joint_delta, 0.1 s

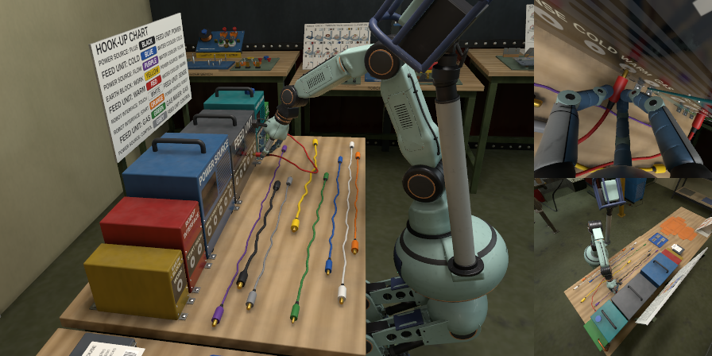R joints 25 4 107 19 28 51, 511 -204 80, 48 -14 -86, -2 -99 15, 7, tips 0 -24 145, 5 1 147, -5 2 147. Torso joints 82. Base. Camera 200 1225 719, 19 -87 -46, -98 -18 -5

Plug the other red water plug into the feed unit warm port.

R498507490497502504516t500518492i473486478m527485478 B500500500
